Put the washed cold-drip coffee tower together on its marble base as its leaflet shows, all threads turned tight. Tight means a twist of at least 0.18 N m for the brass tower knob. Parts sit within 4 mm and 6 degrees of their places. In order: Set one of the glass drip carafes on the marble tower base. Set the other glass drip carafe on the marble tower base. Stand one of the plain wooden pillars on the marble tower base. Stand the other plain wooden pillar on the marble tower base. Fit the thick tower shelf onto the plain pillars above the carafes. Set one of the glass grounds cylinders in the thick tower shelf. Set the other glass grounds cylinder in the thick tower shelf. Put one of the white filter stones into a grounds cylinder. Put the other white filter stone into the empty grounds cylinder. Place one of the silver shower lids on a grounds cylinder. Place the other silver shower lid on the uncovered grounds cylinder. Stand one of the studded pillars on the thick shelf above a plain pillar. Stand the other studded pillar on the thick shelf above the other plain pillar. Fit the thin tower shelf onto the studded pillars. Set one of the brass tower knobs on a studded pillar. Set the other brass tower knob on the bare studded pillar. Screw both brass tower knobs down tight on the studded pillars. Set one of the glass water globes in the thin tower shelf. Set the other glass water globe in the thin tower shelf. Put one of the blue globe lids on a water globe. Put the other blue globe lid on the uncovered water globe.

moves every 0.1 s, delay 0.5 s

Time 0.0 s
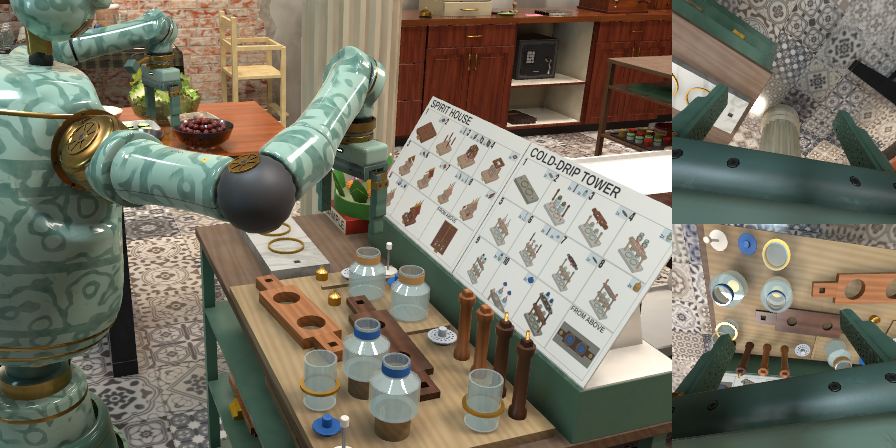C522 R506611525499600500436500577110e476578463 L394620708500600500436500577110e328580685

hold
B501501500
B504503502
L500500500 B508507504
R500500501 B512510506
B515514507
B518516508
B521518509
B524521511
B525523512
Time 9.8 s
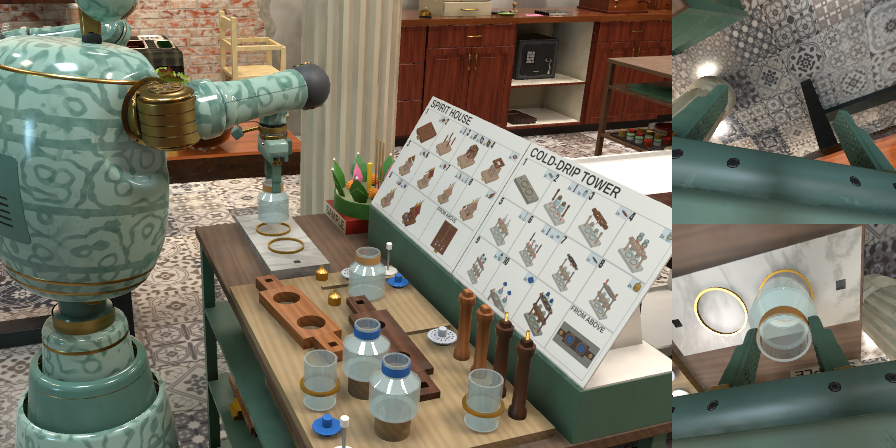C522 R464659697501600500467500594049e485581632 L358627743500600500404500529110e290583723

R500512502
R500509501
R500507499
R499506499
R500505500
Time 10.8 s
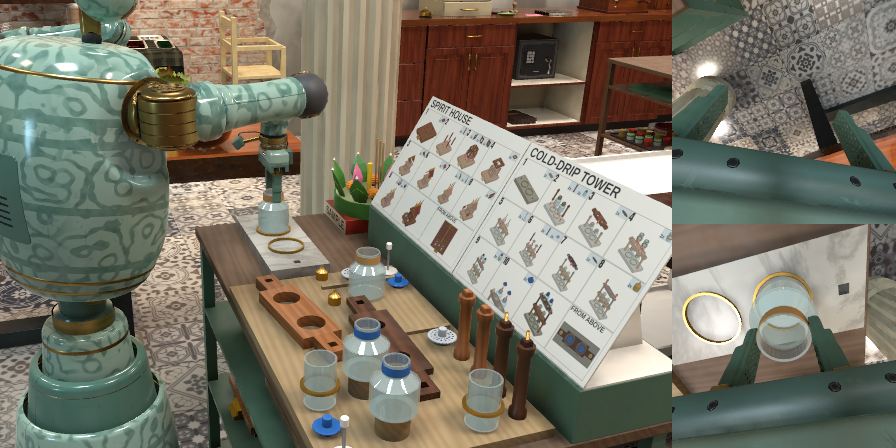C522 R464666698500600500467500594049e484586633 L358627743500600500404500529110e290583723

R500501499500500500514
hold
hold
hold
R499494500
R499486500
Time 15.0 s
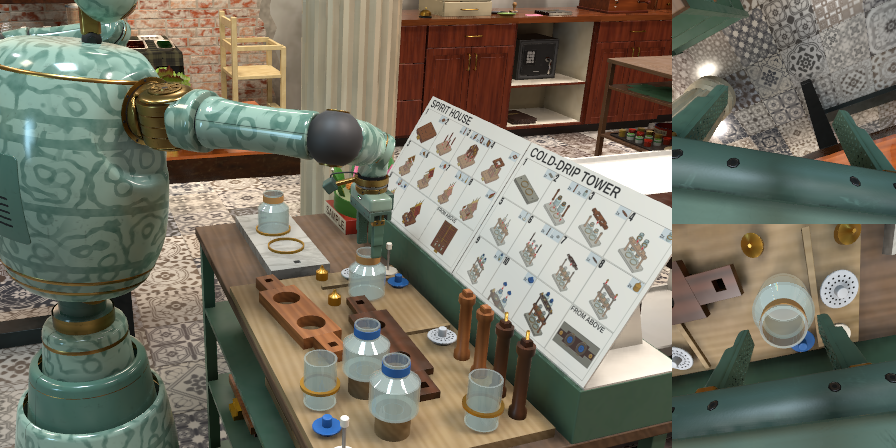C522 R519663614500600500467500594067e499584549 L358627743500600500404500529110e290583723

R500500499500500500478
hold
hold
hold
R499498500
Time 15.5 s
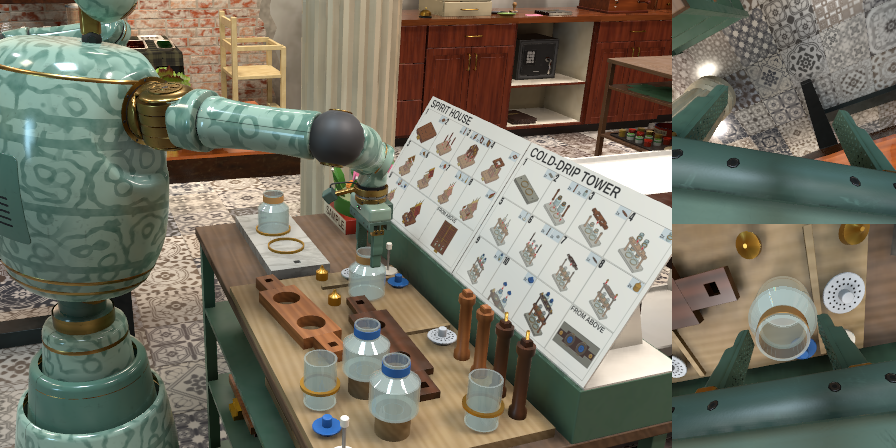C522 R519668614500600500467500594067e500584551 L358627743500600500404500529110e289582723

R499490501500500500496
R497480503
R490474510
R482473519
R474479530
R468488537
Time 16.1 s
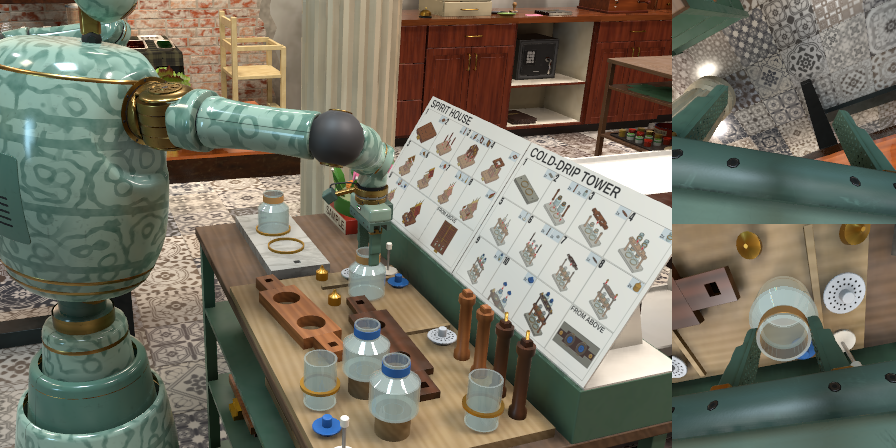C522 R519667614500600500467500594049e499584550 L358627743500600500404500529110e290582723

R465495540e509490541
R464498541e507490545 Le500500499
R464499540e504493546
R463499541e501494548
R463500540500500501500e497494551
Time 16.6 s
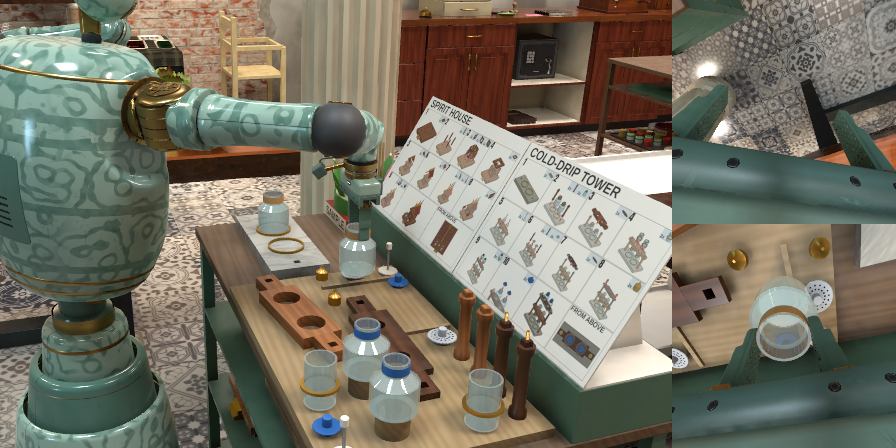C522 R512656622501600500467500594049e501581554 L358627743500600500404500529110e290582723

R464500540
R467500537
R470501534
R475502529
R480503523
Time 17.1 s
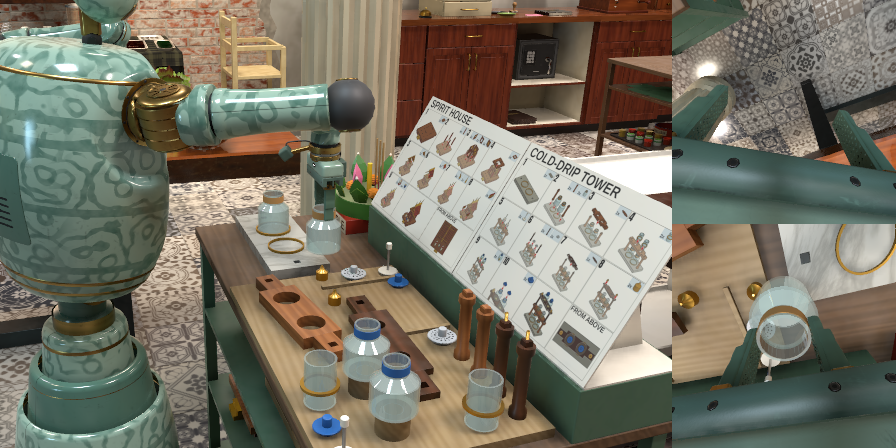C522 R492655648501600499467501594049e504576585 L358627743500600500404500529110e290582723

R486505516
R492507509
R496505504
hold
hold
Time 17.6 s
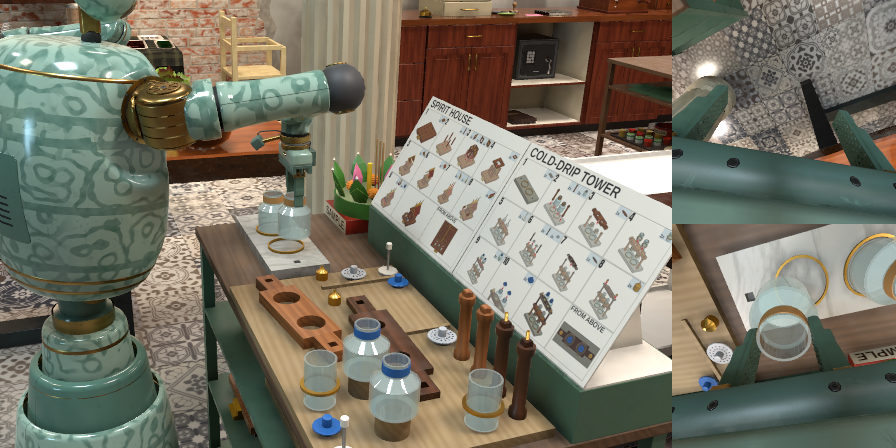C522 R477656667500600499467501594049e500575606 L358627743500600500404500529110e290582723

hold
hold
R500506500
R500512500
R500512499
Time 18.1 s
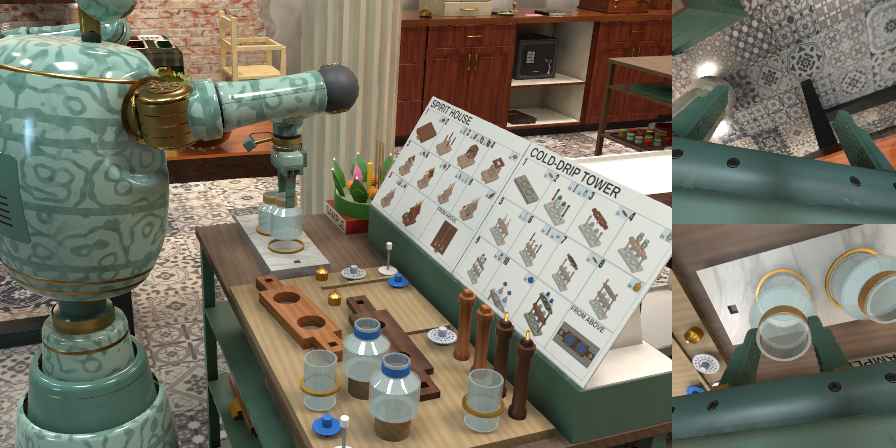C522 R474658671500600500467500594049e499577609 L358627743500600500404500529110e289582723

R500509499
R500508499
R500506500
R500505500
R500504500
R500502499
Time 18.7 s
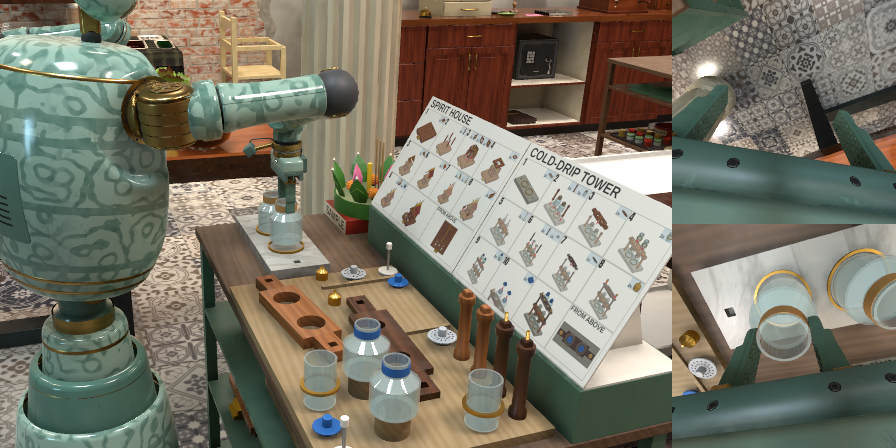C522 R474663671500600500467500594049e499580610 L358627743500600500404500529110e289582723

hold
hold
hold
R500500500499500500514
hold
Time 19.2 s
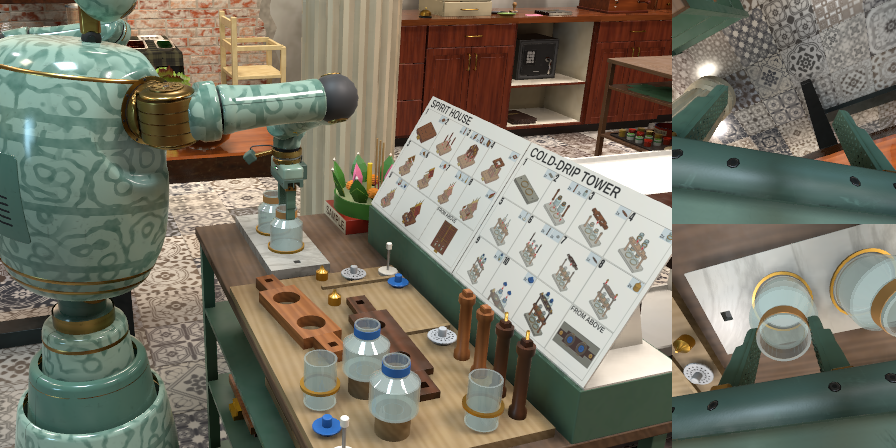C522 R474666671500600500467500594049e498582611 L358627743500600500404500529110e289582723

hold
R499500499
R499494499
R500485499
R505478494500502500500
R512476484500506500500
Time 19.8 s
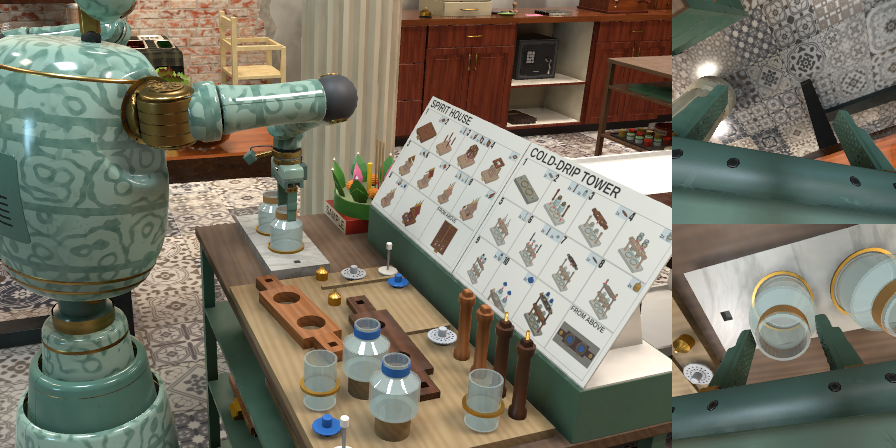C522 R474666672500600499467501594063e498582611 L357627743500600500404500529110e289582723

R521480473500510500500
R529488463500514500500
R533495458500516500483
R534496457500517500500
R534496457500517500500
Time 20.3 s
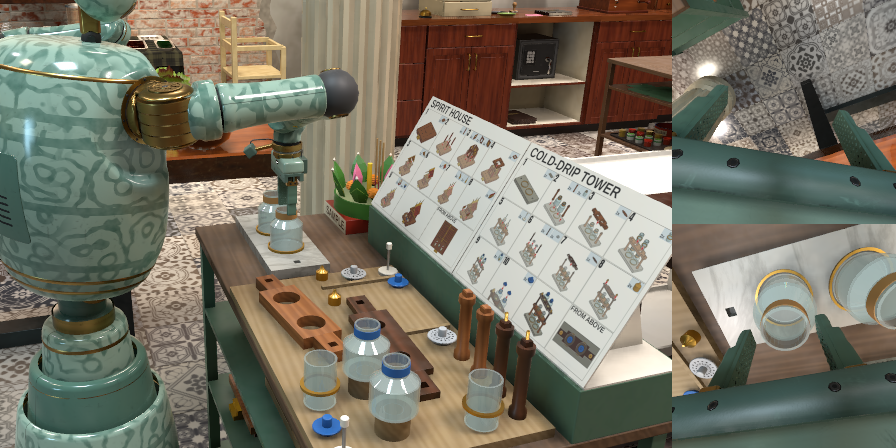C522 R475660670500600499469501595063e500576606 L357627743500600500404500529110e289582723

R534496456499517500500
R534496456499517500500
R535496456500518500500
R535496457500517499500
R535496457499517499500
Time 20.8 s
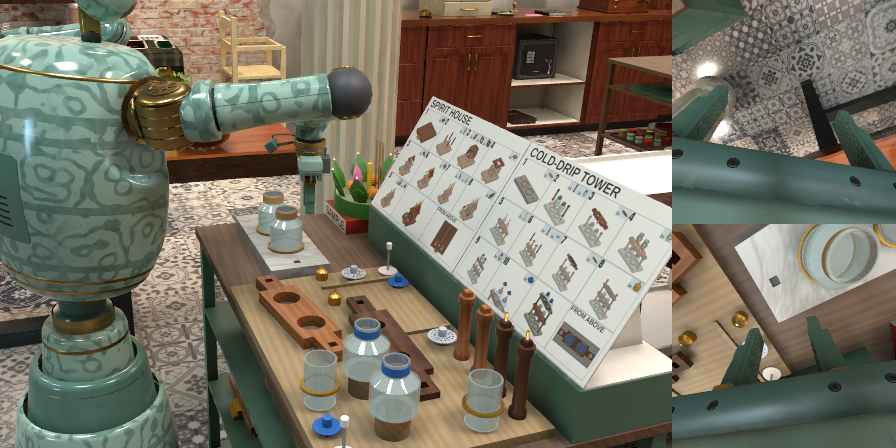C522 R491654648500600500497500600046e504574579 L358627743500600500404500529110e289582723

R534496457499517500500
R535496457499517500500
R536496455499517499500
R536496455500517499500
R535496457500517500500
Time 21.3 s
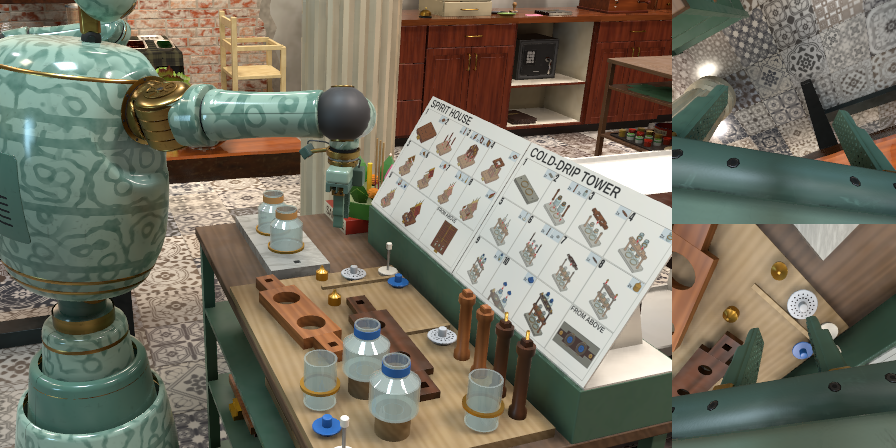C522 R508652623500600501529500596046e500578552 L358627743500600500404500529110e289582723

R536495456499517500500
R535496457499517499500
R536496456499517499500
R536495456500517499500
R536495456500517499500
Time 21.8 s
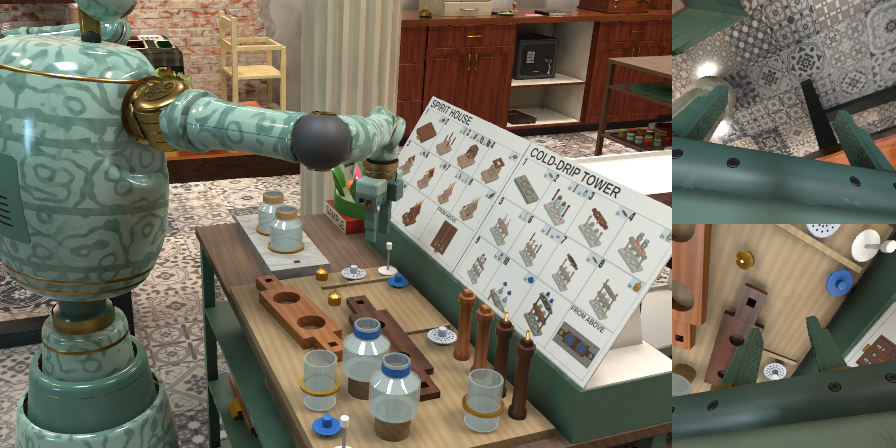C522 R524650601500600500555500584046e493583537 L358627743500600500404500529110e289582723

R535496457499517500500
R532496461499515500500
R528497467500513499500
R524499472499511499500
R518502479499508499500
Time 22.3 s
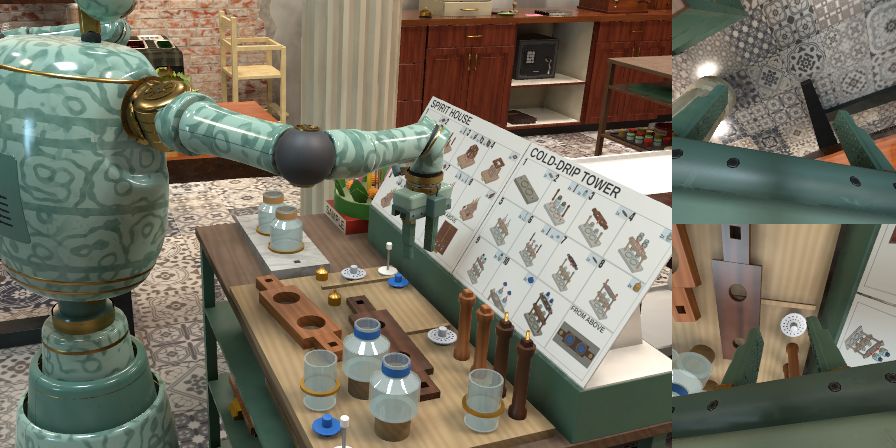C522 R542648577500600501579500562046e487586530 L358627743500600500404500529110e289582723

R512506487499505499500
R507506493499503499500
hold
hold
hold
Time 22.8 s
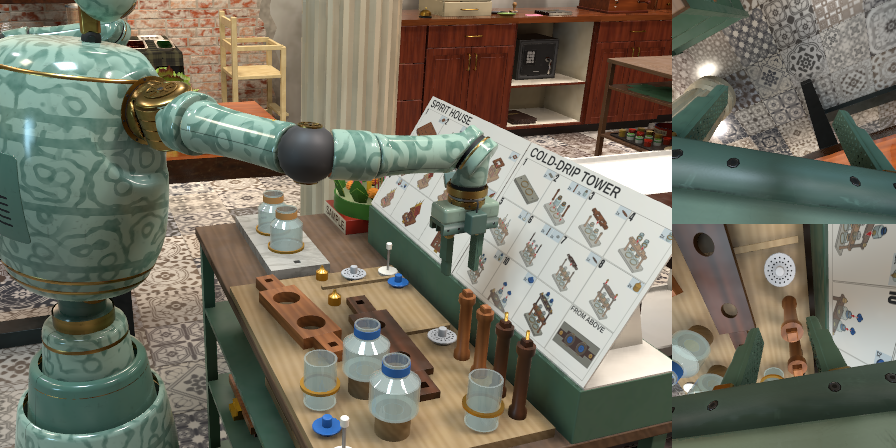C522 R557647556499600501592501538046e489585532 L358627743500600500404500529110e289582723

hold
R499508500
R498517500501500500500
R498523500
R499524500
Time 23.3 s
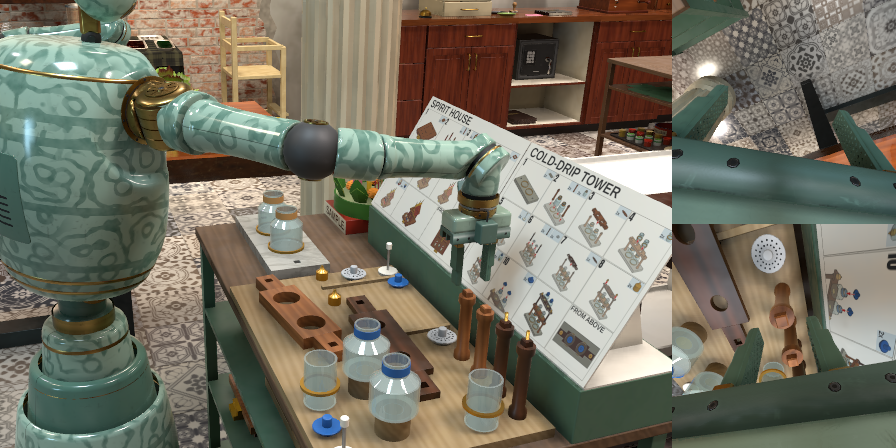C522 R560649552500600499594500534046e491585534 L358627743500600500404500529110e289582723

R500519500
R500513500500500500500
R499506499
hold
hold
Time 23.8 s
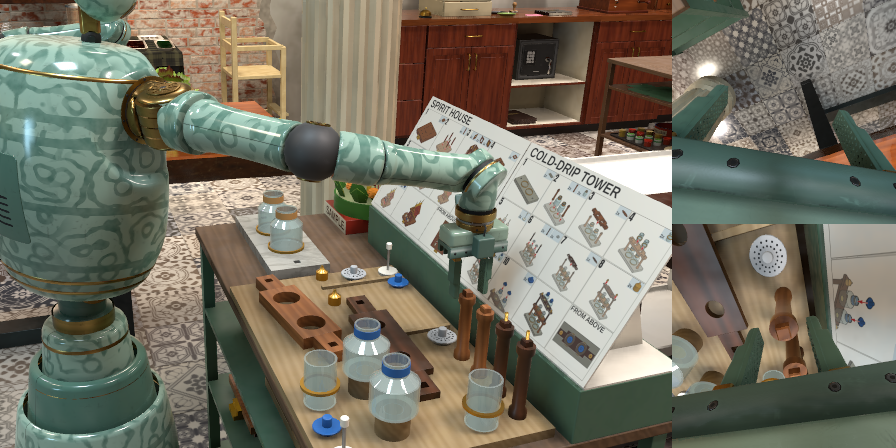C522 R559658552500600500594500533046e491586535 L358627743500600500404500529110e289582723

R500499500500500500472
R500500500
hold
hold
R500498500
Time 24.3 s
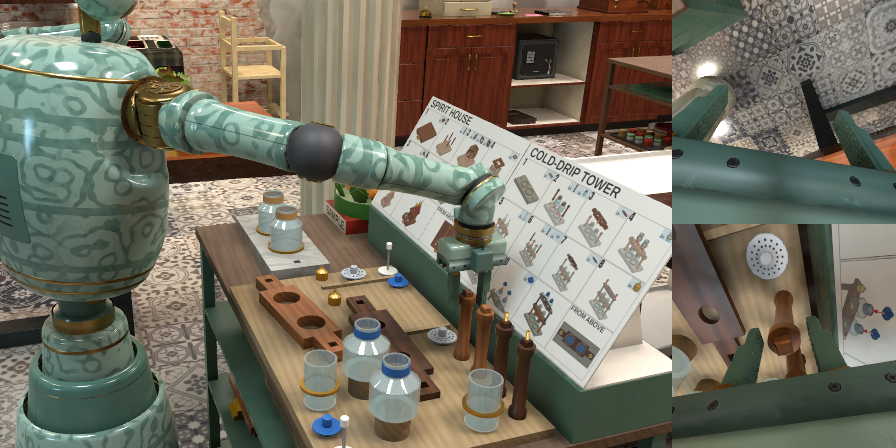C522 R559662552500600500594500533046e492586536 L358627743500600500404500529110e289582723

R500490500
R499481501
R494473508500498500500
R488470517500495500500
R480475528500492500500
R474481537500489500500
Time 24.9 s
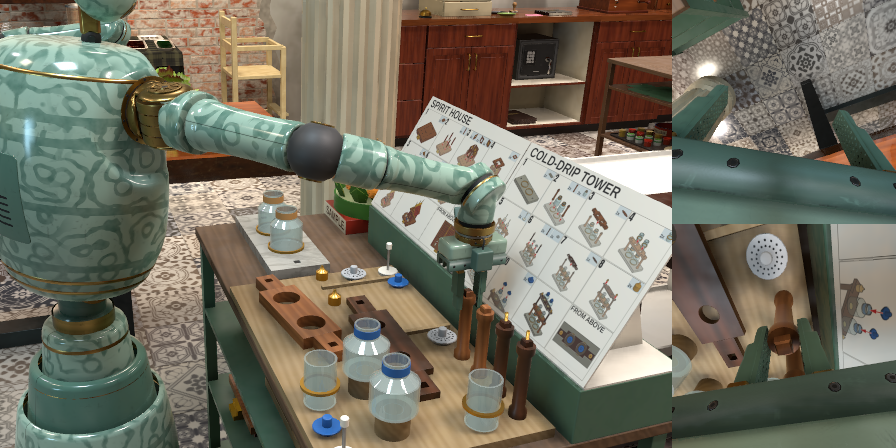C522 R559661552500600500594500533028e492586536 L358627743500600500404500529110e289582723

R471486542500488501500
R469489545500488501500
R469492544500488501500
R469493544500487501500
R468492545500487501500
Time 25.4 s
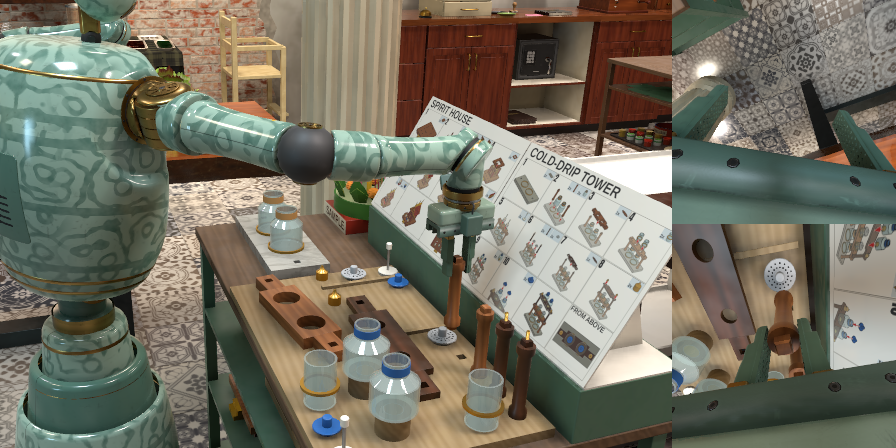C522 R552647564501600500590499544028e488585531 L358627743500600500404500529110e289582723

R468492545500488501500
R469492544501488501500
R470492544501487500500e512490521 Le500500501
R470492543500487500500e514488525
R470491543500488500500e513487528
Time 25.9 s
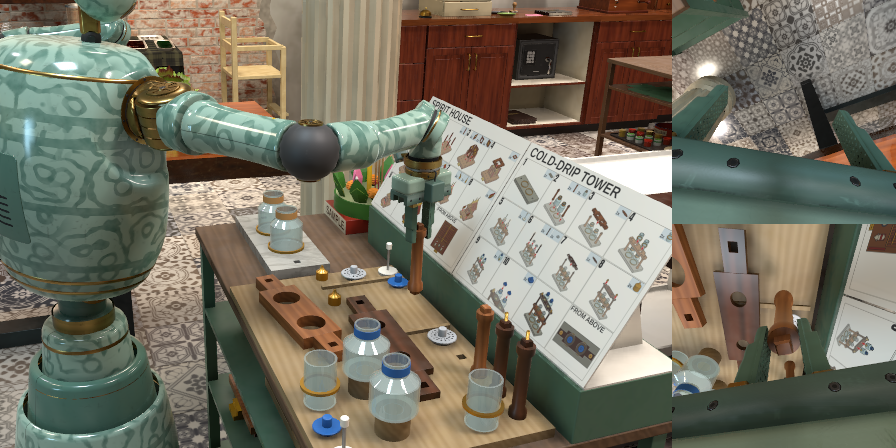C522 R537642588500600499577500564028e490584534 L358627743500600500404500529110e290582723

R469492544500488501500
R469492544500488501500
R469492543500488501500
R470491543501488500500
R470491543501488500500
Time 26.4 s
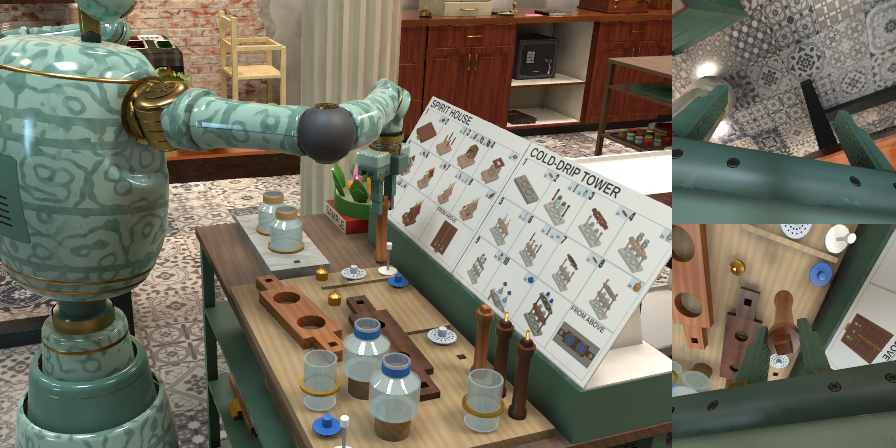C522 R523638611501600499562500578028e496580543 L357627742500600500404500529110e290582723

R470492543500487501500
R470492544500487501500
R470492544501488500500
R470491543501488500500
R470491543500488500500
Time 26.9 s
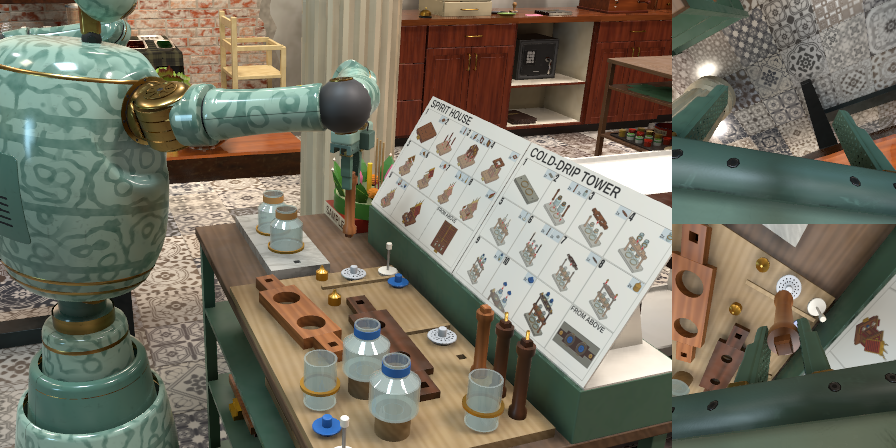C522 R506633638500600499541500591028e503572567 L358627743500600500404500529110e290583723

R470493543500488500500
R471494544501488500500
R470496544501487500500
R470498544501487500500
R471499544501488500500
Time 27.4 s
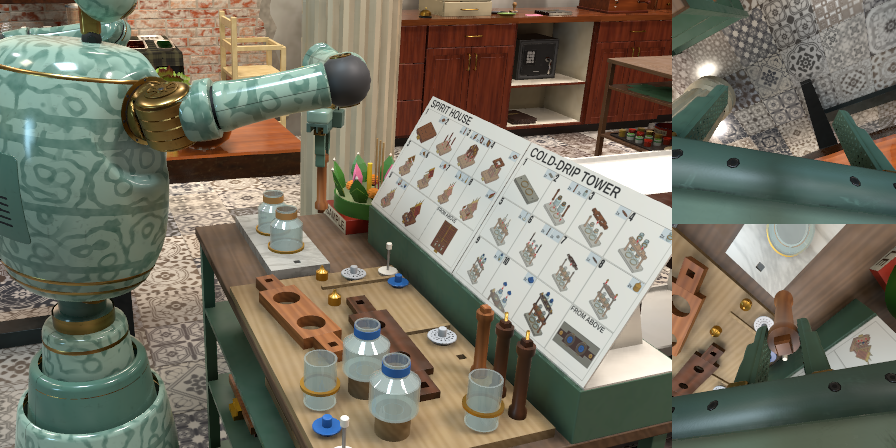C522 R491629663500600499518501598028e502567593 L358627743500600500404500529110e290583723

R470500545501488500500
R470500545501488500500
R471502543501488500500
R474513539501489500500
R478525535501490500500
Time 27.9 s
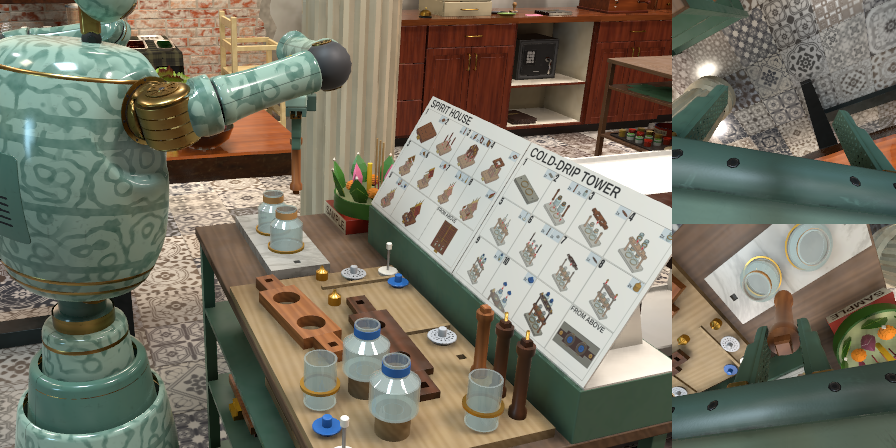C522 R477627686500600499497501600028e495567614 L358627743500600500404500529110e290583723

R483533527501492500500
R488535519501495499500
R493532513501497499500
R496527509501498500500
R498520505
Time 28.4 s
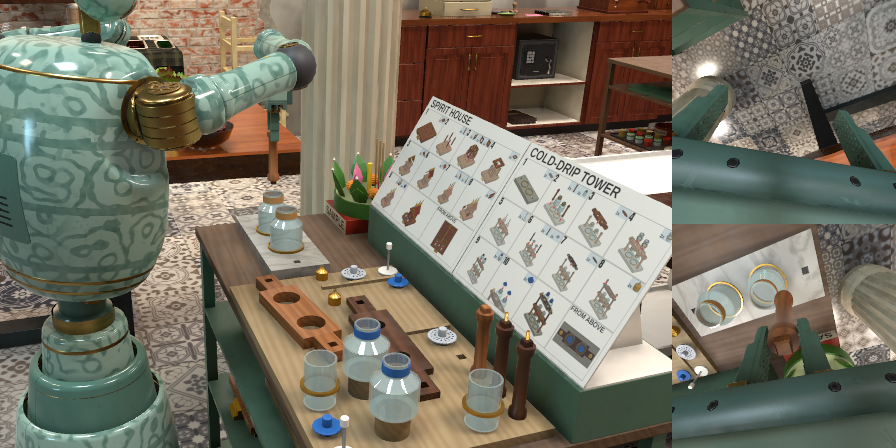C522 R462631709499600499475501597028e478572637 L357627743500600500404500529110e290583723

R500514503500499500500
R500507501
hold
hold
hold
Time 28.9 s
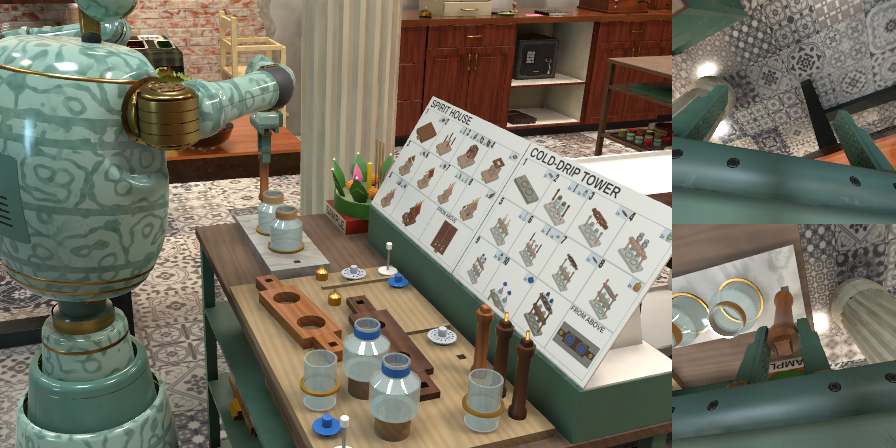C522 R457648718500600499467501594028e466584647 L357627743500600500404500529110e290583723

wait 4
R500506499
R500512499
R499513499
R499511499
R500510499
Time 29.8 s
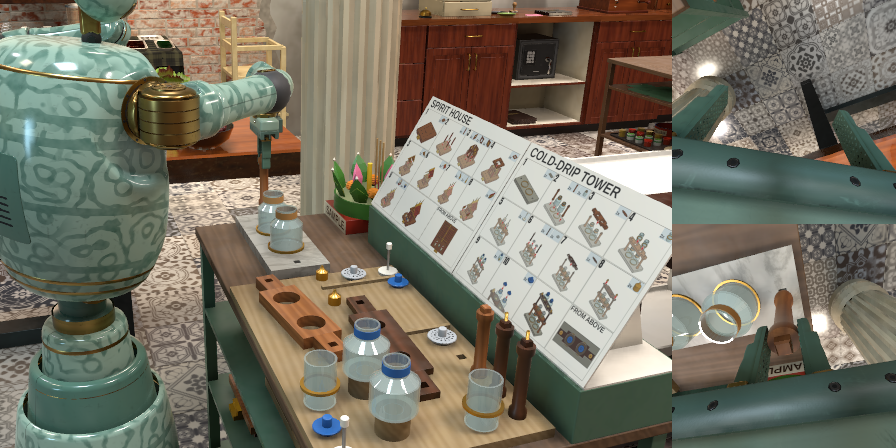C522 R457651719500600499466501594028e464587648 L357627743500600500404500529110e290583723

R500508500
R500507500501500500500
R500507500
R500504500
R500501500
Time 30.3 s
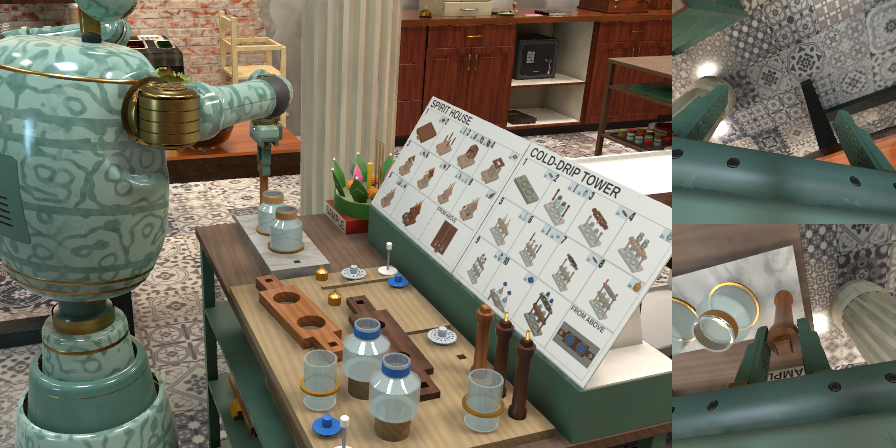C522 R457656718500600499466501594028e464590648 L357627743500600500404500529110e290583723

hold
hold
R500501500500500500514
hold
hold
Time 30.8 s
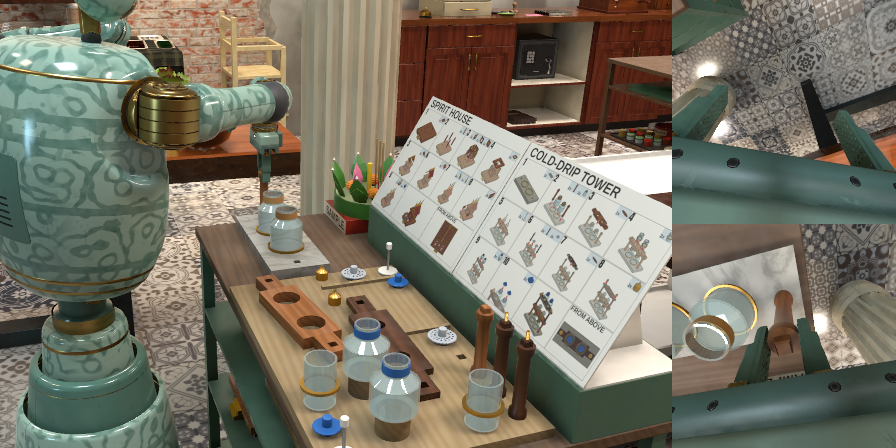C522 R457660718500600499466501594028e464592648 L357627743500600500404500529110e290583723

hold
R500493499
R500484499
R502476497
R505469492500498500500
R512472481500495500500e527478486
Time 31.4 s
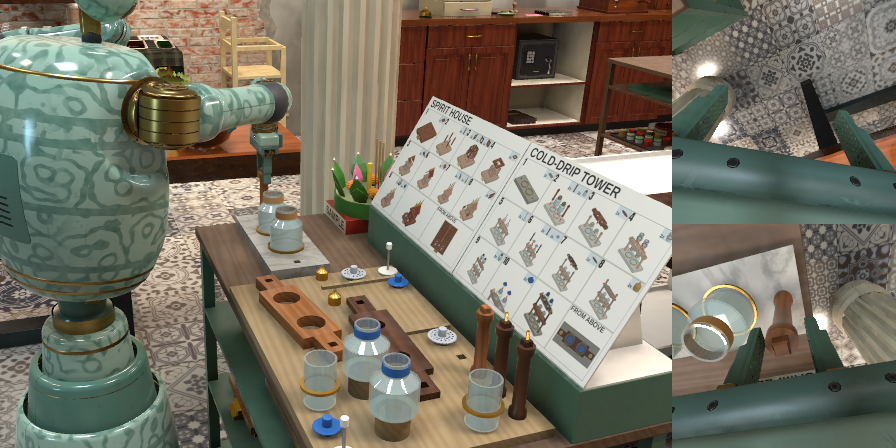C522 R457661719500600499466501594042e463593648 L357627743500600500404500529110e290583723

R521485466500492500500
R528495456500489500504
R531498453499488500500
R530500453499488500500
R529500454499489500500
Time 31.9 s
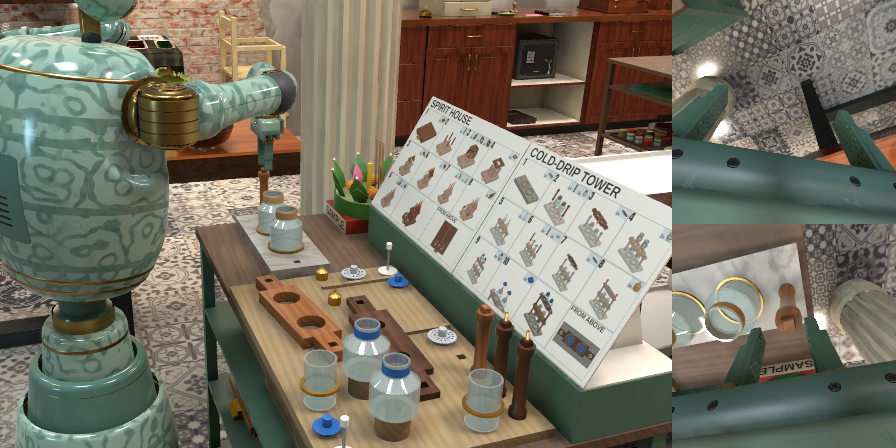C522 R459648715500600500463500593042e471584644 L357627743500600500404500529110e290583723

R530500453499489501500
R531500454499488501500
R530501454499488500500
R529500454499488500500
R530500453499488500500
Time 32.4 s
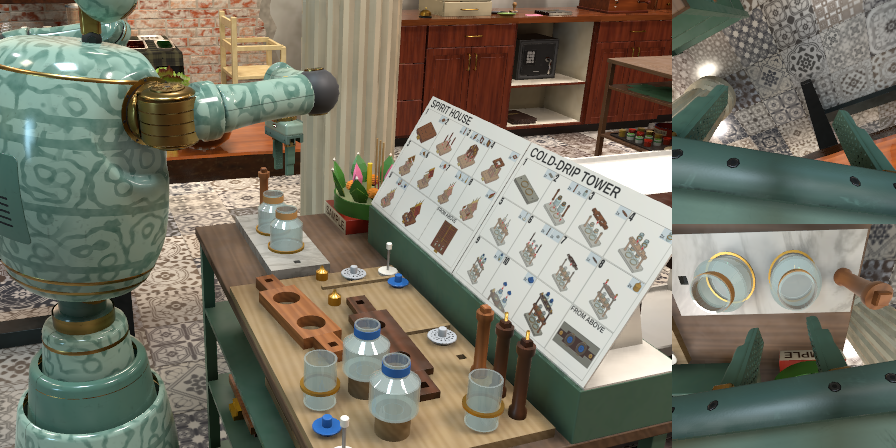C522 R474647690500600500444500583046e493582621 L357627743500600500404500529110e289583723

R531500453500488500500
R531501453500488500500
R530500454499488500500
R530500454499489500500
R530500454499489500500
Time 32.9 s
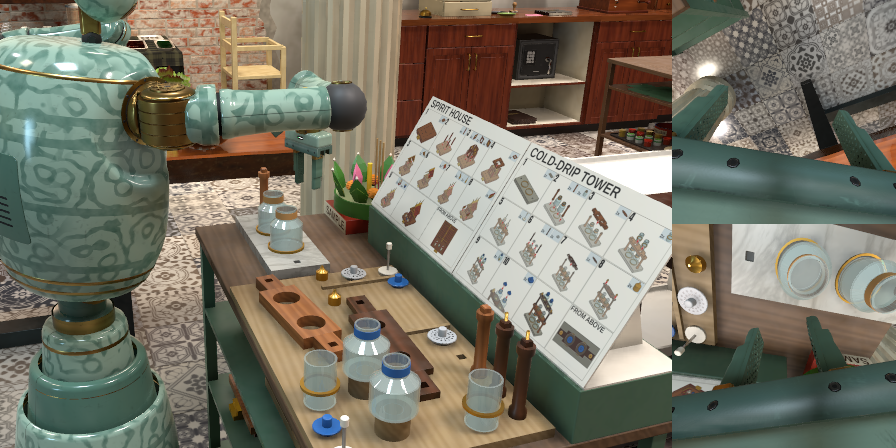C522 R489647665500600500427500569046e504583595 L357627743500600500404500529110e289583723

R530500454499488499500
R529500454500488499500
R529500455500489500500
R530500454499489500500
R530499455499489500500
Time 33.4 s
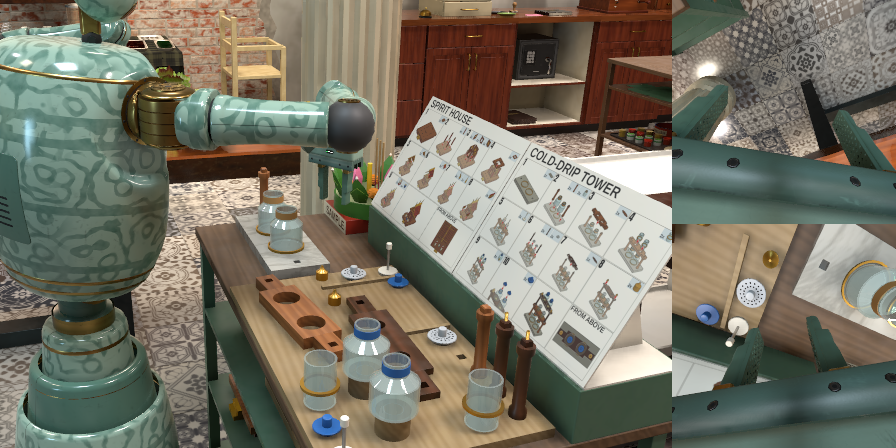C522 R503647641500600500415499553046e505585572 L357627743500600500404500529110e290583723

R530499455500488500500
R530500455500488499500
R529500455499488499500
R529499455499488499500
R530499455500489500500
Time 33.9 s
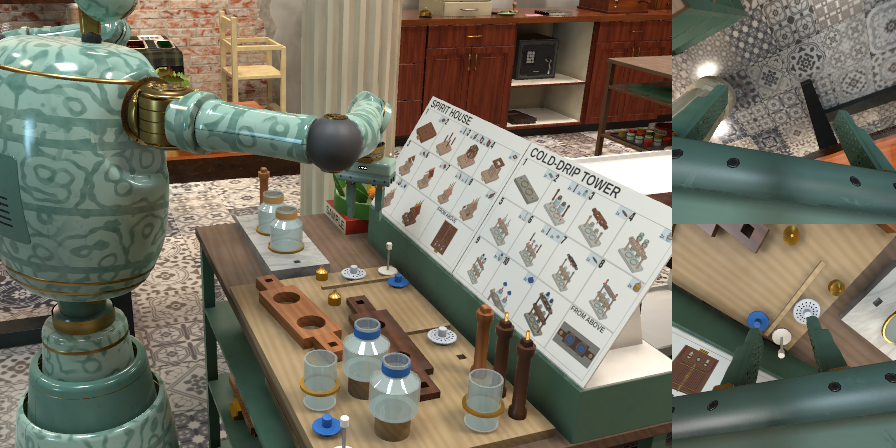C522 R518647616500600500406500534046e499586549 L358627743500600500404500529110e289583723

R530500455500489500500
R530500456500488499500
R530499455500488499500
R530499454499488499500
R530500454499488499500
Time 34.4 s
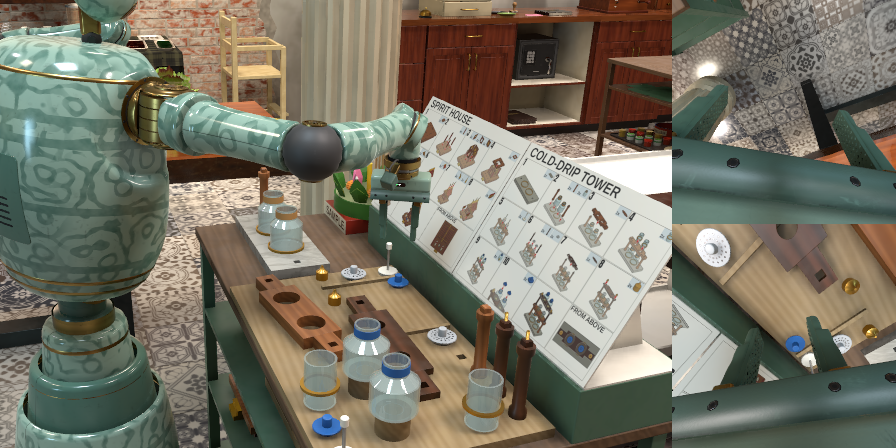C522 R535646587499600500400499510046e489585532 L357627743500600500404500529110e290583723

R530500456500488499500
R529500458500489499500
R527500460499490499500
R523500466499491499500
R519502473499492499500
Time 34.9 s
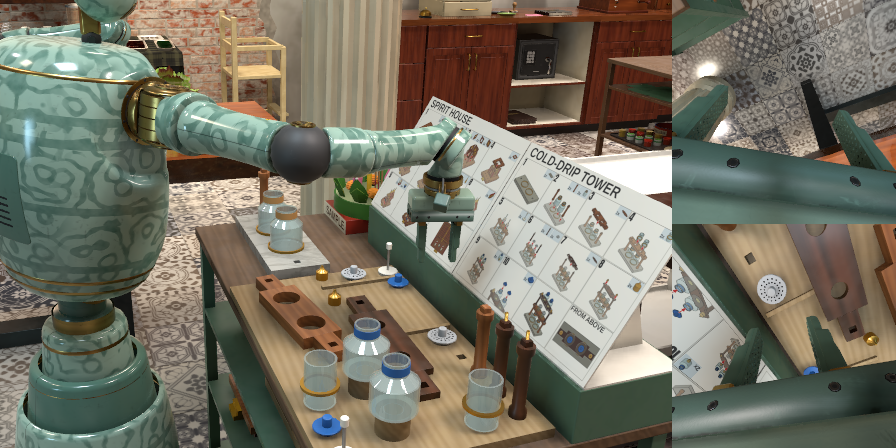C522 R548646564500600500401500490046e486584529 L357627743500600500404500529110e290583723

R514505480500494500500
R510508487500497500500
R506507493499498499500
R502503498
hold
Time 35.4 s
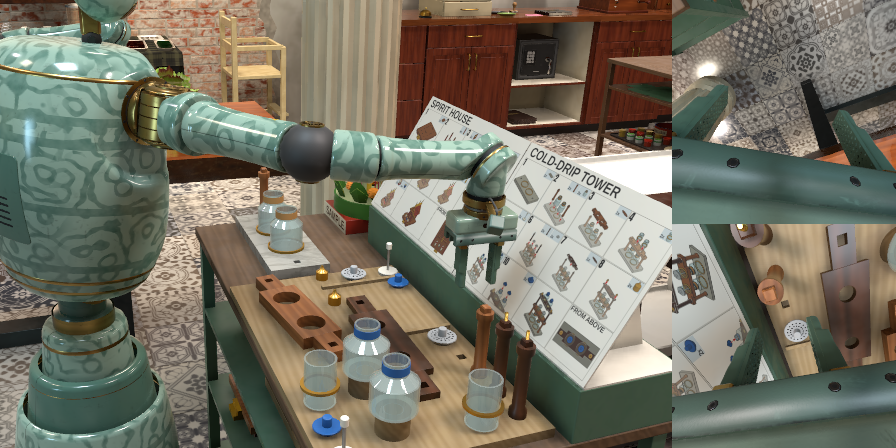C522 R562646541500600500405500470046e491586534 L358627743500600500404500529110e290583723

hold
hold
R500500500
R500501500
R499508500
